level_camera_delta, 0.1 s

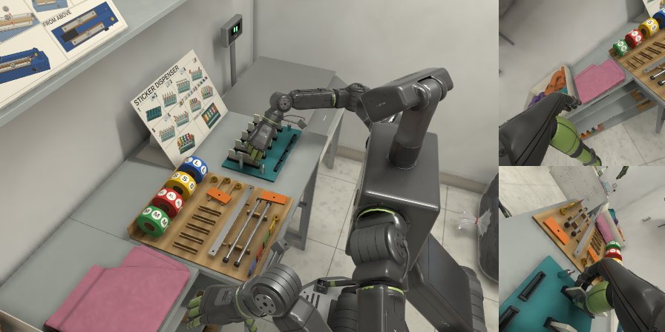R 25 955 1073, -30 95 9, -39 -3 -92, 11, tips 15 33 125, 24 60 126, 6 60 126, -10 42 57, -22 41 51. L -48 772 378, 1 100 0, 95 -1 -31, 96, tips 15 12 123, 21 -106 124, 4 -106 125, -13 -107 122, -28 -104 102. Base. Camera 1792, 0 68 73, 100 0 0

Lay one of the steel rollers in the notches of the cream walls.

R500500500500500500504t500498500i500502500m500502500r500499503l500499504 L500500500 B500500500
